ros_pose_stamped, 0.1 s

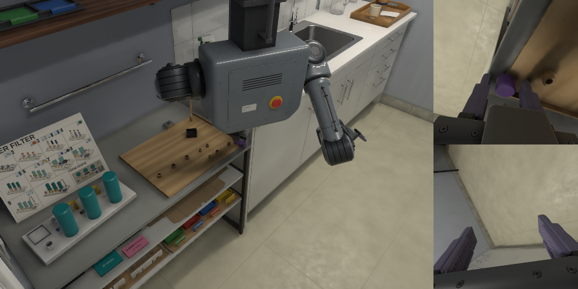R 18 -593 66, -4 -71 -70, -2 70 -71, 94. L 280 -115 22, 17 -20 -97, 76 65 0, 46. Base. Camera -892 445 1118, 71 -26 -65, -35 -94 0
right_pose: {position: {x: 0.0185, y: -0.5930, z: 0.0662}, orientation: {x: 0.000, y: -0.922, z: 0.387, w: 0.023}}
right_gripper: {position: 0.0940}
left_pose: {position: {x: 0.2803, y: -0.1151, z: 0.0224}, orientation: {x: 0.417, y: 0.900, z: -0.054, w: 0.118}}
left_gripper: {position: 0.0459}
base: {forward: 0.0000, left: 0.0000, turn_left: 0.000}

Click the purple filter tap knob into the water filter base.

right_pose: {position: {x: 0.0185, y: -0.5930, z: 0.0661}, orientation: {x: -0.001, y: -0.922, z: 0.387, w: 0.023}}
left_pose: {position: {x: 0.2804, y: -0.1149, z: 0.0224}, orientation: {x: 0.416, y: 0.900, z: -0.055, w: 0.118}}
left_gripper: {position: 0.0059}
